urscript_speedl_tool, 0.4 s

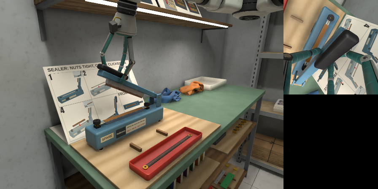R -91 104 596, -22 95 20, -68 -30 67, 30, tips 0 -34 203, 14 6 201, -13 7 200. Camera 342, 0 28 96, 100 0 0

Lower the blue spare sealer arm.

speedl(in_tool([0.059, -0.043, 0.140, 0.00, -0.62, -0.21]), a=5)
rq_move(234)
set_thumb([0.000, 0.000, 0.000])
set_index([0.000, 0.000, 0.000])
set_middle([0.000, 0.000, 0.000])
